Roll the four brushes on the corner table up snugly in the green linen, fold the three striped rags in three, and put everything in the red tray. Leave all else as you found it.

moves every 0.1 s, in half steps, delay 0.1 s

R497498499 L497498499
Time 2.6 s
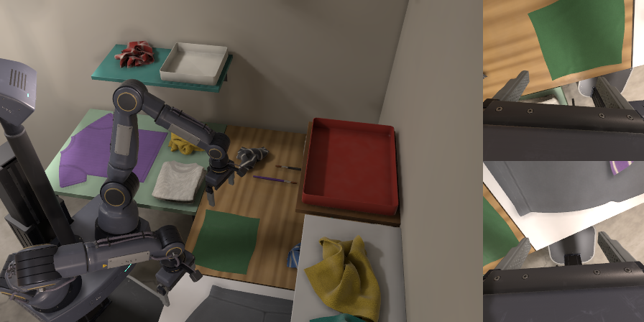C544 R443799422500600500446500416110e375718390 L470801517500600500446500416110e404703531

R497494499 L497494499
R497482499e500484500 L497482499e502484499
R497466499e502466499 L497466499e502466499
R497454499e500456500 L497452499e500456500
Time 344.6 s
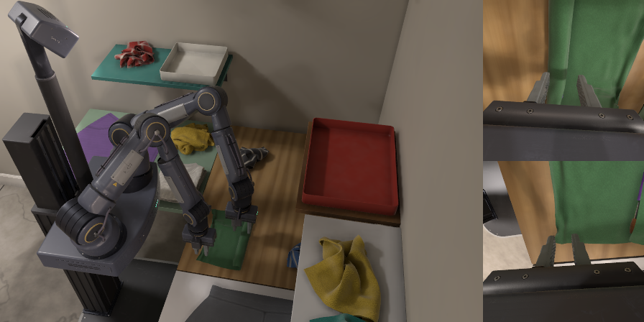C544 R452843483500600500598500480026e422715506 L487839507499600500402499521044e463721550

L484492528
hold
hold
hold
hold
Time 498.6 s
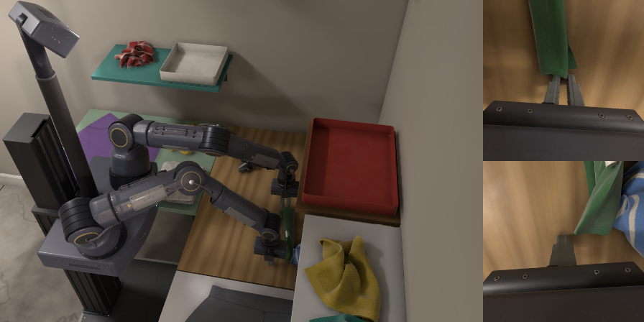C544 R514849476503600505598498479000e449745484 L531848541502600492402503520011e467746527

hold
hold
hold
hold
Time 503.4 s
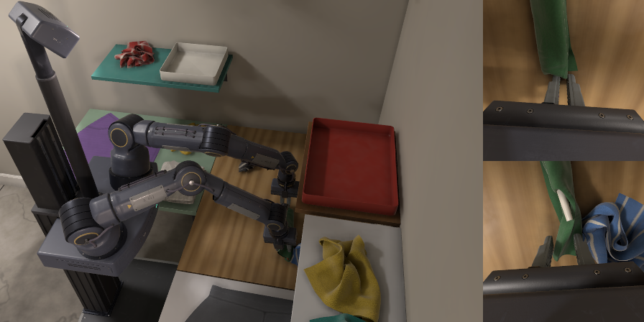C544 R526842487517598514597486479033e449744484 L531848541502600492402503520011e467746527

R499498498502500499494
hold
R497498499500500500500
hold
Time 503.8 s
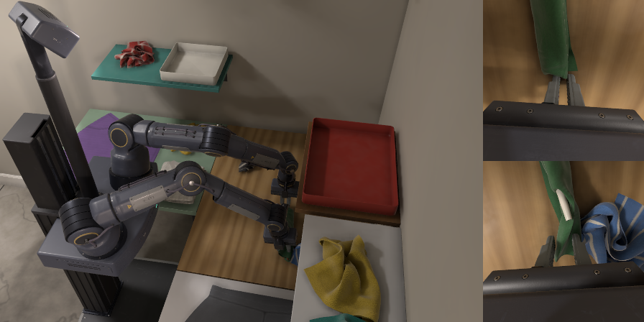C544 R526842487517597515597486479027e449744483 L531848541502600492402503520011e467746527

R496498500500500500494
hold
hold
hold
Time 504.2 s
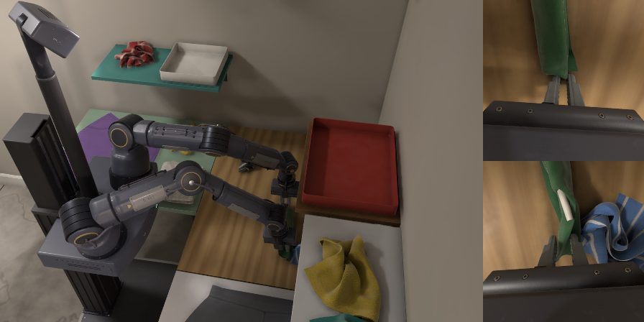C544 R526842487517598514597486479021e449744484 L531848541502600492402503520011e467746527

R497498499500500500494
hold
hold
hold
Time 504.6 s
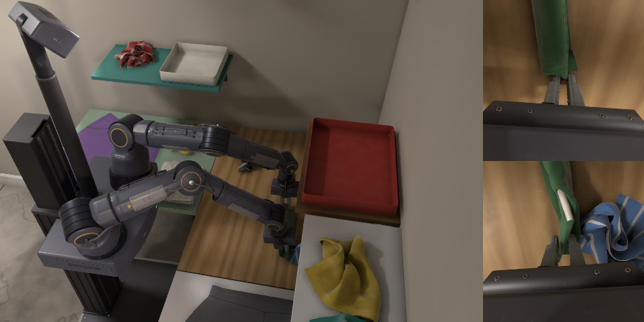C544 R526842487517598514597487479015e449744484 L531848541502600492402503520011e467746527

R497498499499500498494
hold
R497498499
hold
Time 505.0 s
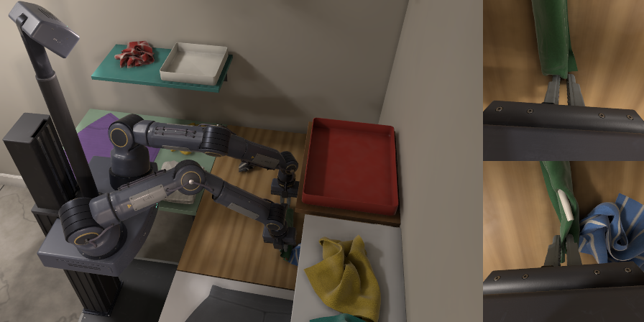C544 R526842487517598514597486479008e449744484 L531848541502600492402503520011e467746527

R497498499500500500495
hold
hold
hold
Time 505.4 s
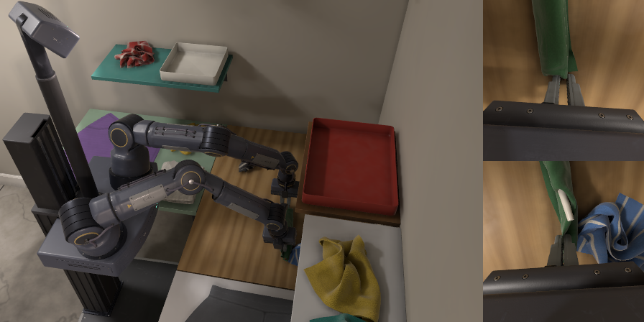C544 R526842487517598514597486479002e449744484 L531848541502600492402503520011e467746527

hold
hold
hold
hold
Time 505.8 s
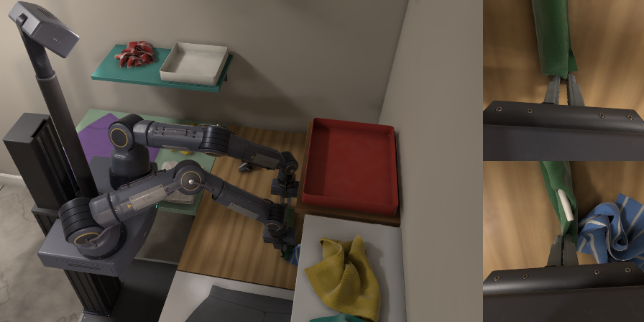C544 R526842487517598514597486479002e449744484 L531848541502600492402503520011e467746527

hold
hold
hold
hold
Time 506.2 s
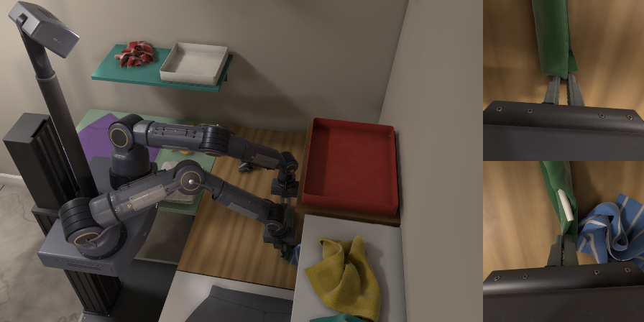C544 R526842487517598514597486479002e449744484 L531848541502600492402503520011e467746527

hold
hold
hold
hold
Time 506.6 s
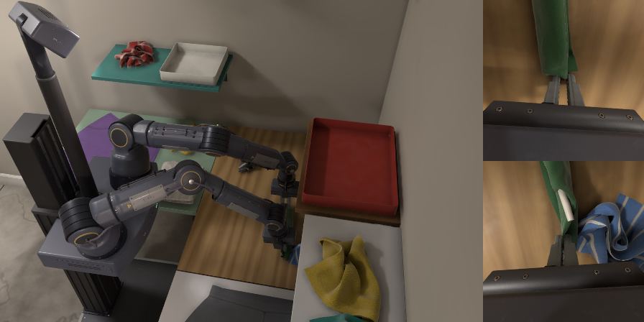C544 R526842487517598514597486479002e449744484 L531848541502600492402503520011e467746527

hold
hold
hold
hold
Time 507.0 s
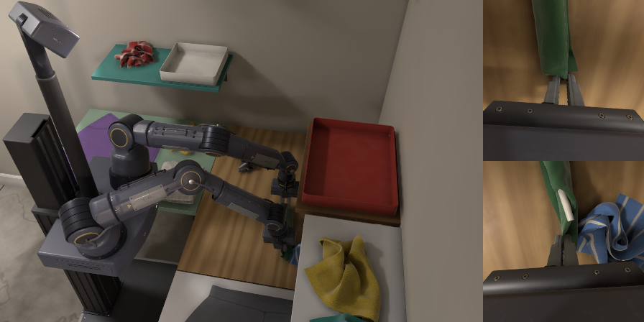C544 R526842487517598514597486479002e449744484 L531848541502600492402503520011e467746527

hold
hold
hold
hold
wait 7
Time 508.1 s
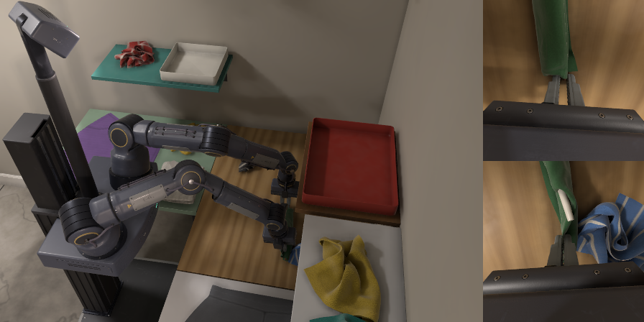C544 R526842487517598514597486479002e449744484 L531848541502600492402503520011e467746527

hold
hold
hold
hold
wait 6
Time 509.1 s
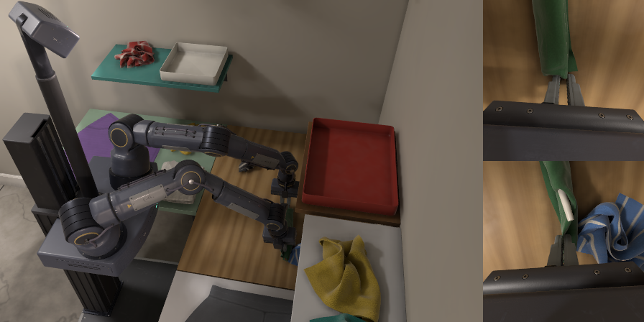C544 R526842487517598514597486479002e449744484 L531848541502600492402503520011e467746527

hold
hold
hold
hold
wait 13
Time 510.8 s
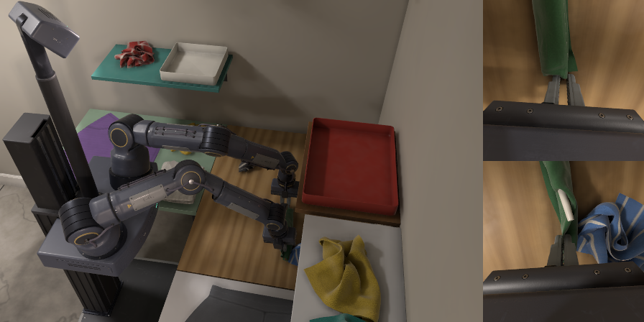C544 R526842487517598514597486479002e449744484 L531848541502600492402503520011e467746527

R495498496 L497498499500500500490
R493498492 L496498500
R492496491 L494498501
R492496491
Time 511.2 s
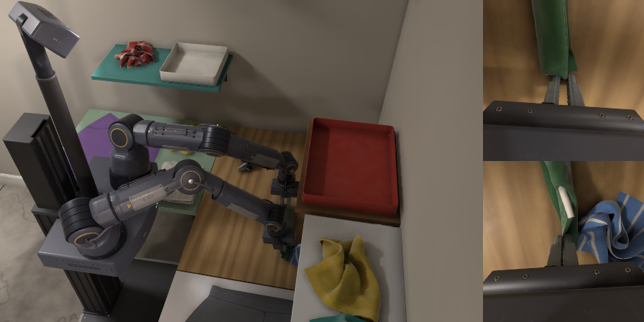C544 R525842486517598514597486479002e449743484 L530848541501600492402503520011e467746527

R494498490 L496496500
R494498490 L496496500
R493496488 L496498500
R491496489 L496498500
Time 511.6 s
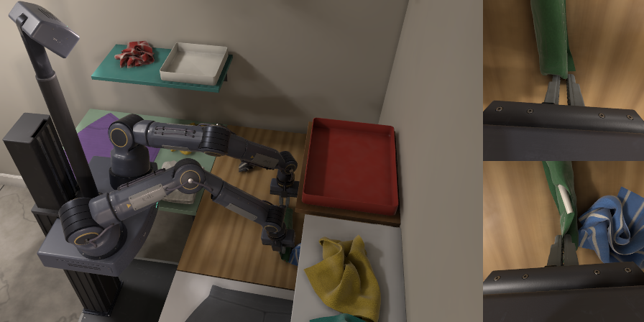C544 R524842485517598514597486479002e449742484 L530848541501600492402503520010e466745527

R492496491 L496498500501502497500
R491498489 L497498502
R493498488 L495498503
R493496488 L495496503
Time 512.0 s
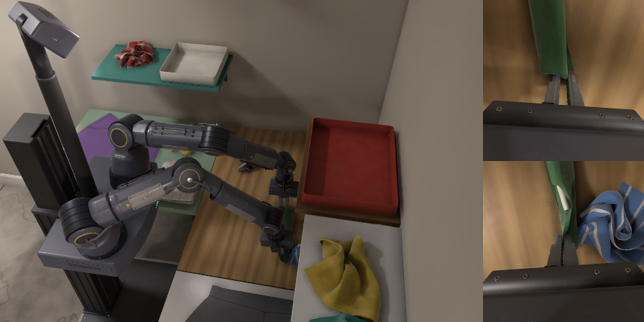C544 R523842483517597514597486479002e449740483 L529848541502600492402504520010e466744526

R492496486e503492486
R492496486e503494489 L497496502
R492498486 L495498503
R492498486
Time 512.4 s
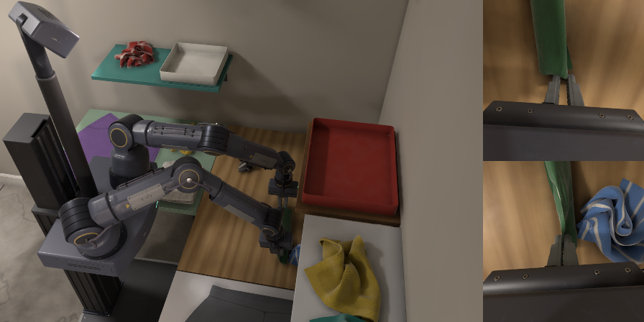C544 R523841481518597514597486479002e449738482 L528848541502600492402504520010e466743526

R491498485 L496496505
R491498485
R492498484 L497498507
R491498482
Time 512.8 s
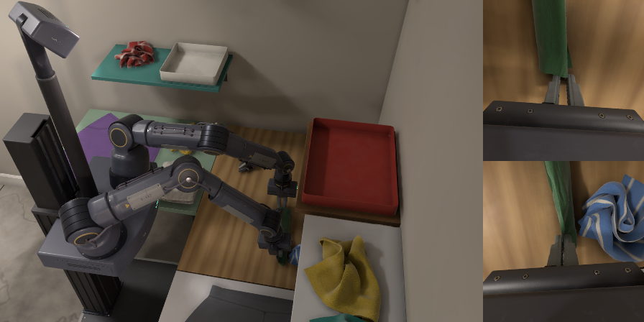C544 R521841480517597515597486479002e449737481 L527848540502600492402504520010e466743526

R490498480 L496498509
R491496482
R493496481 L496498509
R493496481 L495498510
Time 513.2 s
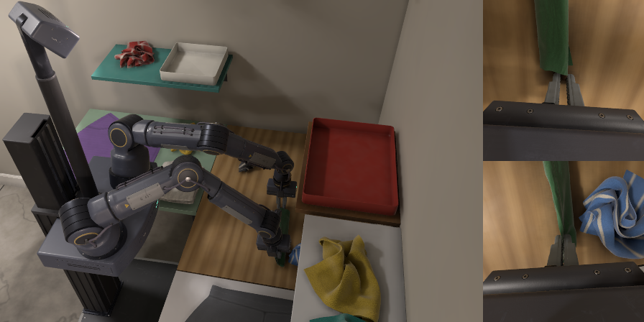C544 R520841479517597515597486479002e448736481 L527848540502600491402504520010e466742526

R492498479
R494496490 L496498500
R495496491 L495498499
R493496492 L493498500
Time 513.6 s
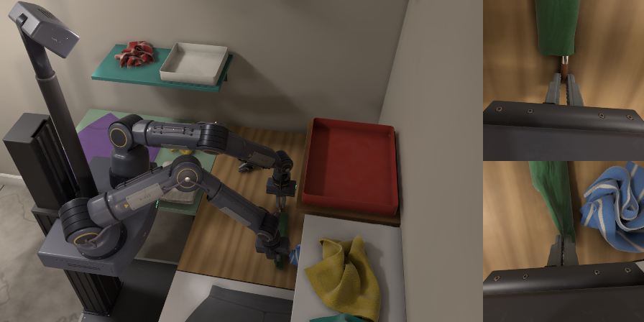C544 R519840475517598514597486479002e448734480 L526848542502600493402504521009e465742526

R494498494
R496498498
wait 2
L498498497
L498498492
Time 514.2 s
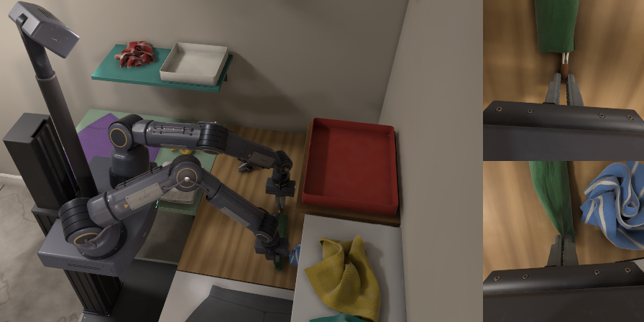C544 R519840475517598514597486479002e448734479 L526848542502600493402504521009e465741525

L497498490
L497498490
L498498492
L498498489
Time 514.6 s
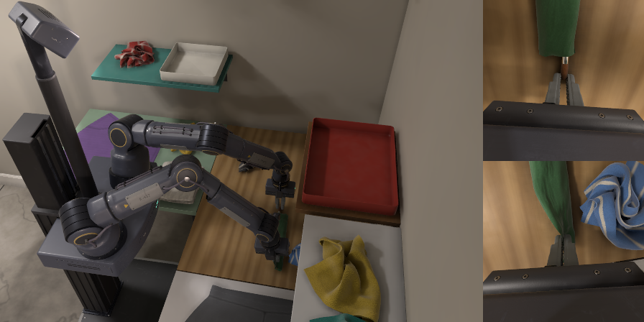C544 R519840475517598514597486479002e448734479 L526848540502600493402504521009e465741524

L498498489
L497498490
L496498493
L498498492
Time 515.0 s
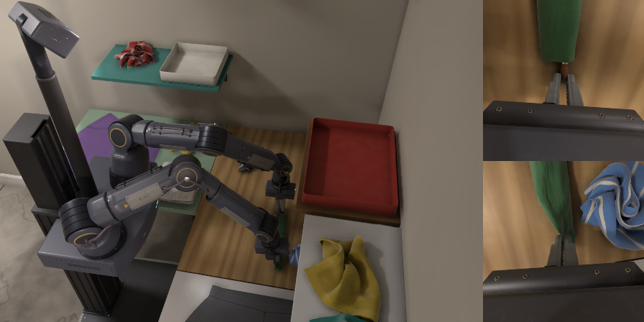C544 R519840475517598514597486479002e448734479 L526848538502600493402504521009e465741523

L498498492
L497498490
L497498490
L497498490
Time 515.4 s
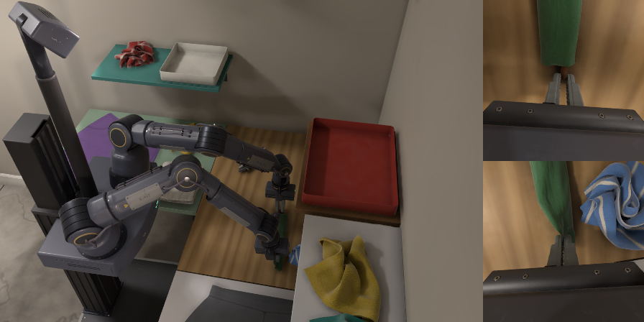C544 R519840475517598514597486479002e448734479 L525848537502600493402504521009e464741522

L498498492
L498498492
L499498491
L498498489
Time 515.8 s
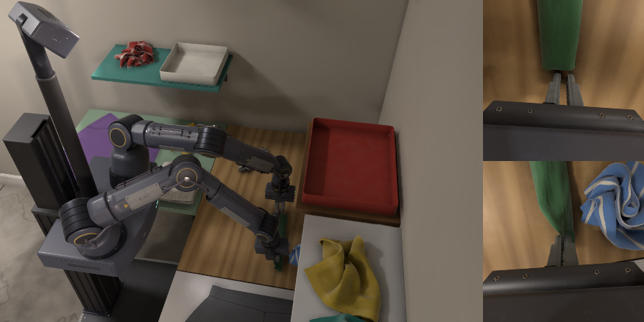C544 R519840475517598514597486479002e448734479 L525848535502600493402504520009e464741521

L497498490
L498496492
L498498492
L498498492
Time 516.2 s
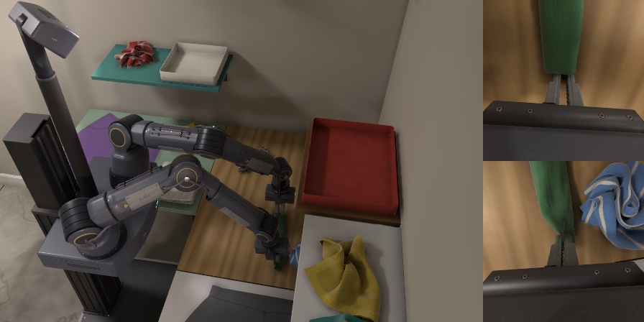C544 R519840475517598514597486479002e448734479 L525848533502600493402504521009e463741520

L497498490
L497498490
L497498495
hold
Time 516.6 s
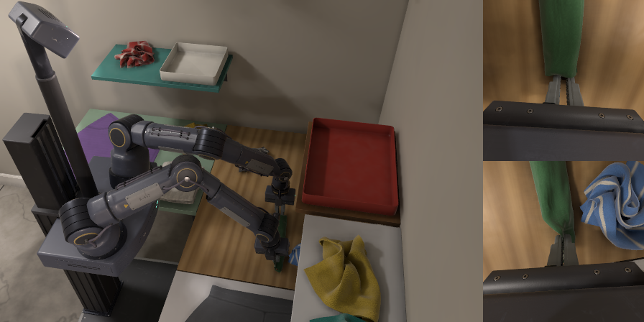C544 R519840475517598514597486479002e448734479 L525848531502600493402504520009e463741519

hold
L497498499500500500510
L497498499500500500505
hold
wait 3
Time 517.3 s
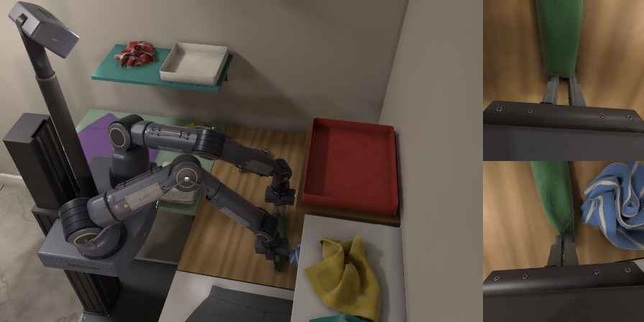C544 R519840475517598514597486479002e448734479 L525848531502600493402504520014e463741519

L498498501500500500505
hold
hold
hold
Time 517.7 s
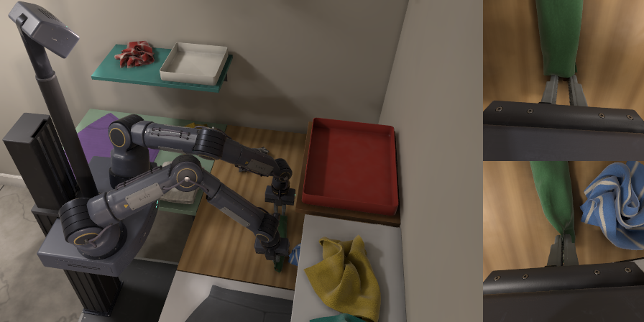C544 R519840475517598514597486479002e448734479 L525848531502600493402504521019e463741519

L498498501
L499498505
L500498512
L499498514
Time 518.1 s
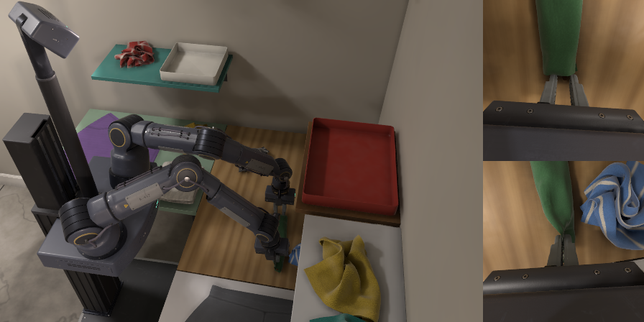C544 R519840475517598514597486479002e448734479 L525848532502600493402504521019e463742519

L499498510
hold
L498498501
L498500501500500500490
hold
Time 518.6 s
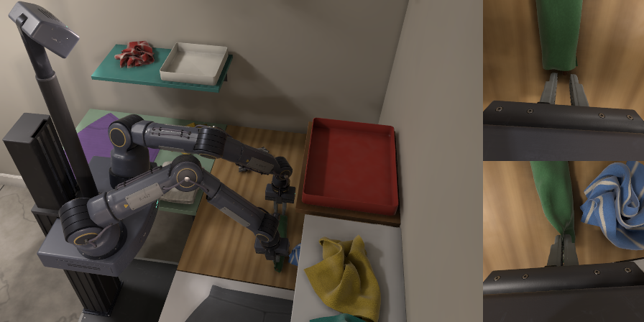C544 R519840475517598514597486479002e448734479 L525848534502600493402504521019e464742521

hold
hold
hold
hold
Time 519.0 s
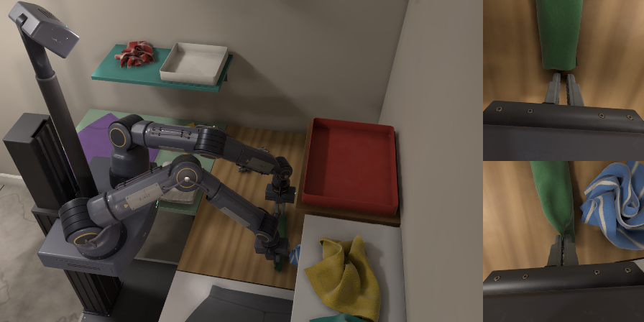C544 R519840475517598514597486479002e448734479 L525848534502600493402503520010e464742521

L498498501500500500495
L498498501500500500495
L498498501500500500495
hold
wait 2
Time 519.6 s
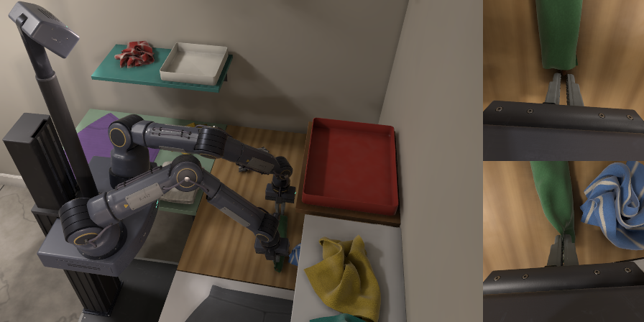C544 R519840475517598514597486479002e448734479 L525848534502600493402503520009e464742521

hold
L498498497
L497498495
L498500492
L498500492
L495500489
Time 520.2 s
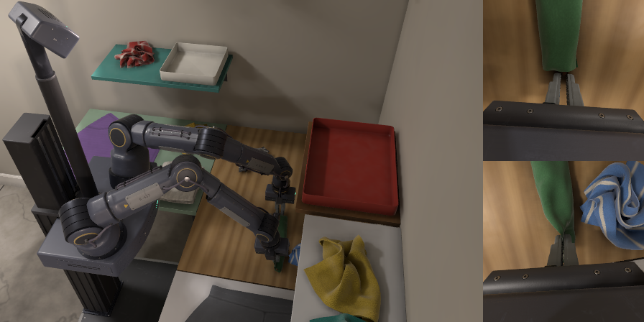C544 R519840475517598514597486479002e448734479 L525848533502600493402503521009e464742520

L495500489
L495500489
L496500486
L496500486
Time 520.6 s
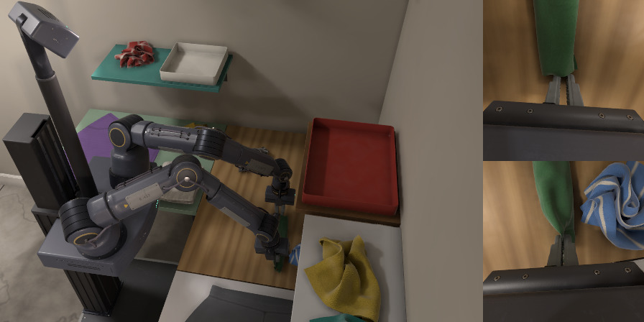C544 R519840475517598514597486479002e448734479 L525848531502600493402503520009e463742519

L495500489
L497500490
hold
hold
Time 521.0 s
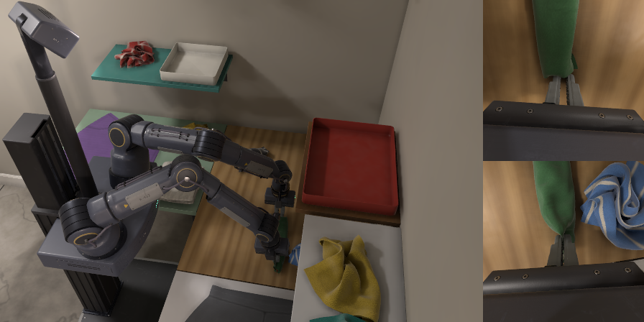C544 R519840475517598514597486479002e448734479 L524848529502600492402503521009e462742518

hold
hold
R496500500497500495500 L499494505
R491502501494500490500 L499490510
R488502503494500487500 L500486512e503490512
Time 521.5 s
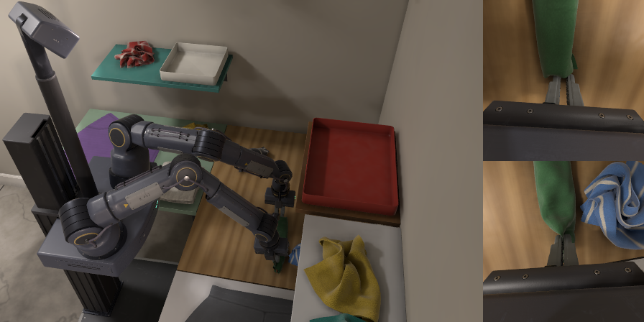C544 R518841475519597512596483480002e448733480 L525848529502600492402503521009e462742518

R486502504494500487500 L500482512499500498510
R488504503494502487500 L501478509498500497507
R488506503494502487500 L499478505497502495523
R487508501494500487500 L498474501496502493500
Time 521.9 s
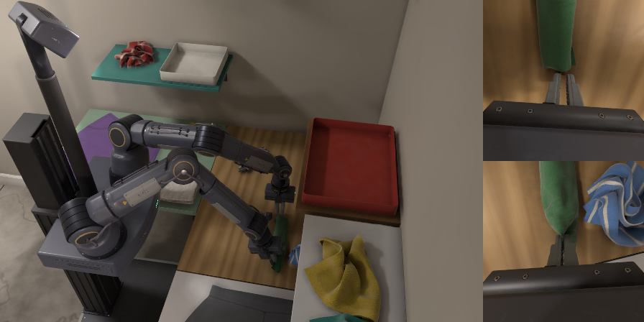C544 R516842475529595508594473480002e446730483 L525844531503600491402505521014e463738520

R487508501494500487500 L498472501496500493529
R487508501494500487500 L498470501494500494500
R488508503496502486500 L498472501493500492525
R489508502497502488500 L498474501495500491500
